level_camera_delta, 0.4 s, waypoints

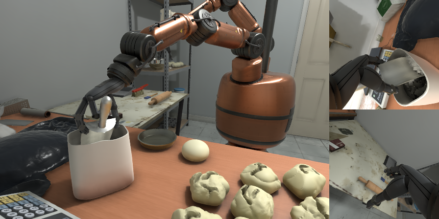R 2 63 1266, 0 100 0, -83 0 56, 81, tips 13 -10 103, 18 89 104, 3 90 105, -11 90 102. L -151 174 415, 3 98 -20, 80 9 59, 62, tips 12 0 105, 20 -76 105, 5 -72 105, -9 -36 47. Camera 341, 0 30 95, 100 0 0

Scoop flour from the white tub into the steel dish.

R500500500500500500500 L514465493511500509484t503480501i499511500m500510498
